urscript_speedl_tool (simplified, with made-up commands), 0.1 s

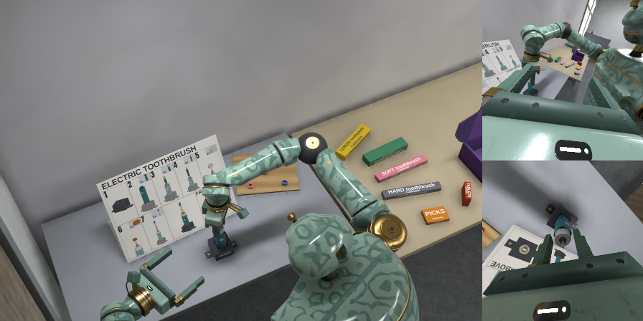R -104 1600 1046, -1 100 -1, -27 -1 -96, 40. L -178 1386 789, 70 7 71, 72 -2 -70, 110. Base. Camera 1729, -2 77 63, 100 2 0

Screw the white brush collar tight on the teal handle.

right: speedl(in_tool([0.000, 0.000, 0.000, 0.00, 0.00, 0.00]), a=5)
right: rq_move(163)
left: speedl(in_tool([0.000, 0.000, 0.000, 0.00, 0.00, 0.00]), a=5)
left: rq_move(0)
set_base([0.000, 0.000, 0.00])
